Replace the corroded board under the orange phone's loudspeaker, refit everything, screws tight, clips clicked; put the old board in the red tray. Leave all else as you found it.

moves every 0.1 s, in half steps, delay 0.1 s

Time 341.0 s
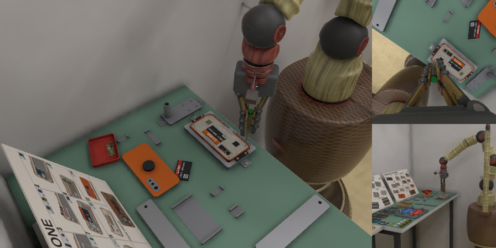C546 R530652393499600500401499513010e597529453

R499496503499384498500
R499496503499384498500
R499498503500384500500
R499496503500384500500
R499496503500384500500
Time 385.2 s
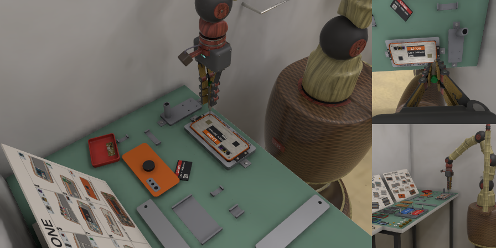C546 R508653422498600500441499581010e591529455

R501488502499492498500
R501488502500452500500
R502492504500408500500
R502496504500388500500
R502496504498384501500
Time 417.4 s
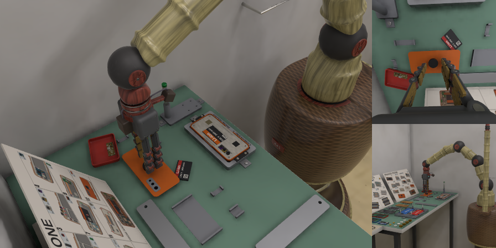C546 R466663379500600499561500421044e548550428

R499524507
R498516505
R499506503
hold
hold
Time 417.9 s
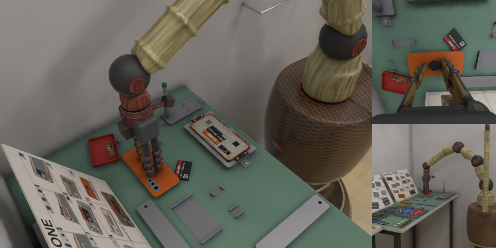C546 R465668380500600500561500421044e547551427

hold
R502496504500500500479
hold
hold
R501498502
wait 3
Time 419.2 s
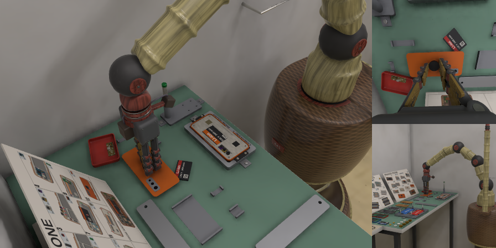C546 R465668380500600500561500421030e547551427

R538448521
R568454539
R592470551
R603484554
R604494556
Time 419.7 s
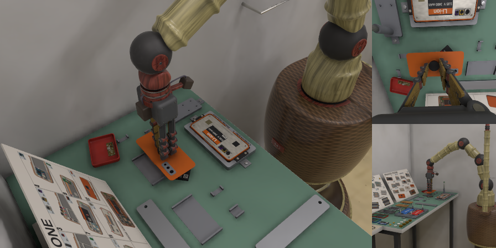C546 R478659387499600499561500421030e560541435

R604498556
R598502552
R588506546
R570510538
R549514528
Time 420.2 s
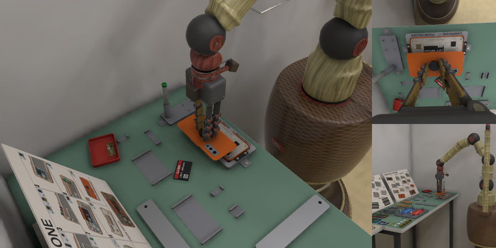C546 R505659400499600499561500421030e580533446

R529514516
R511506508
hold
R502496504
hold
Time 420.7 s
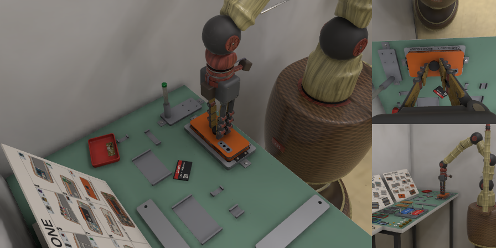C546 R512662404500600500561500421030e584532448

hold
hold
hold
R502504504
R502508504
R502508504
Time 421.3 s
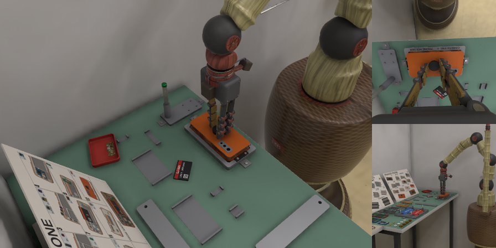C546 R512663404500600500561500421030e584532448

R502506504
R502506504
R502504504
R504504503
R505506504
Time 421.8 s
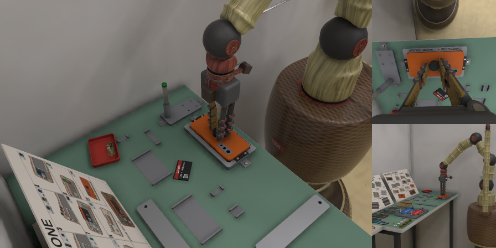C546 R512665404500600500561500421030e583532448

R505510504
R507514505
R507518505
R508520507
R508522507
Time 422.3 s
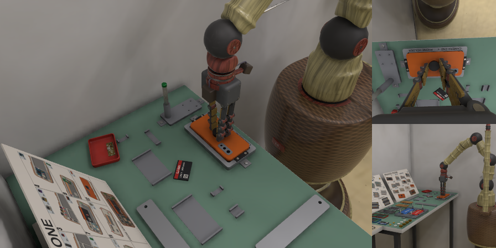C546 R512665404499600499561500421030e584532448

hold
R507514505
R506508503
R505502504
R504498503
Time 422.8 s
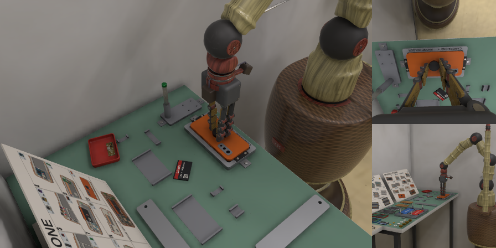C546 R512665404499600499561500421030e583532448

R504496503
hold
hold
R504496503500500500514
hold
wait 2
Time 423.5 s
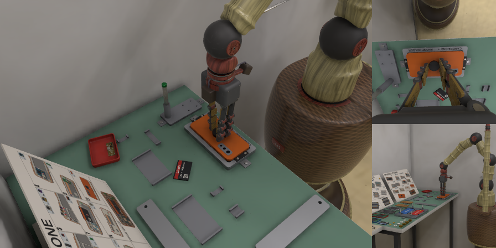C546 R512665404499600499561500421030e584532448

hold
hold
hold
hold
R502484504
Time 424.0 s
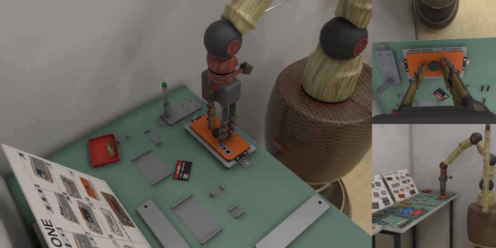C546 R512665404499600500561500421044e584532448

R502460504
R505432504
R509412509
R514406513
R514412513
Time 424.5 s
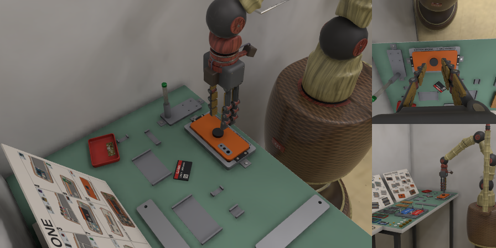C546 R514650405499600499561500421044e591529452

R513426511
R509442509
R506462506
hold
hold
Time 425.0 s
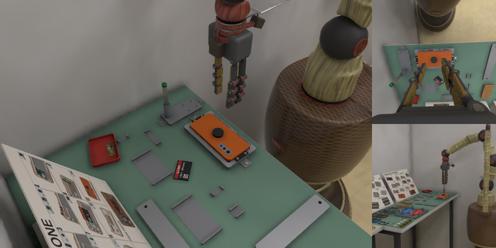C546 R516635407499600499561500421044e600527458

hold
hold
R502496504
hold
hold
hold
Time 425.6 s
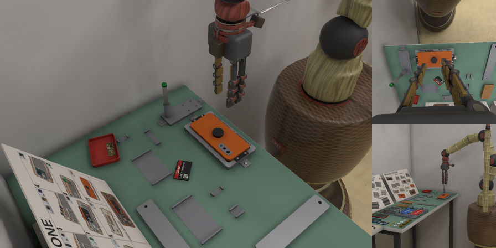C546 R516635407499600500561500421044e600527457

hold
hold
hold
hold
hold
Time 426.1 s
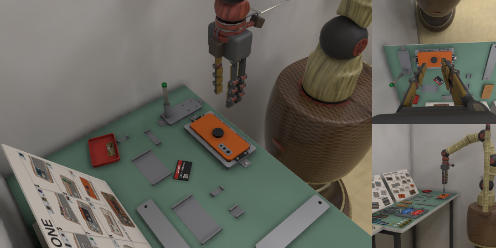C546 R516635407499600500561500421044e600527457

hold
hold
hold
hold
hold
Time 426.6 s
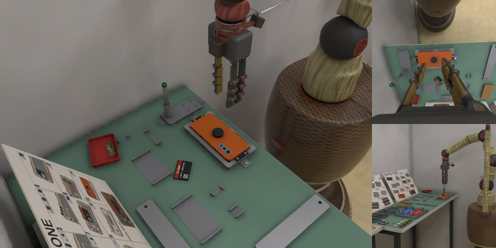C546 R516635407499600500561500421044e600527457

done
